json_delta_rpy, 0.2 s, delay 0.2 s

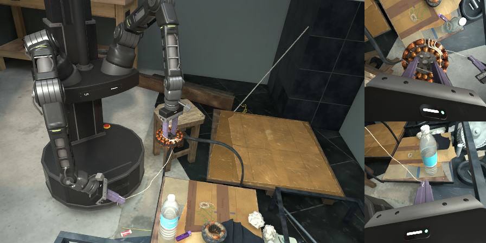R 525 -96 234, 35 67 -65, 89 -46 0, 0. L 472 187 460, 0 0 -100, 15 -99 0, 42. Camera 1296 -472 1212, -63 56 -54, 62 78 9

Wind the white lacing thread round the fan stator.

{"right": {"position": {"x": -40.7, "y": -17.5, "z": 11.6}, "rotation": {"roll": -0.4, "pitch": 0.1, "yaw": 0.3}}, "left": {"position": {"x": 3.1, "y": 11.9, "z": -43.5}, "rotation": {"roll": -0.1, "pitch": -0.1, "yaw": -6.7}, "grip": 0.51}}
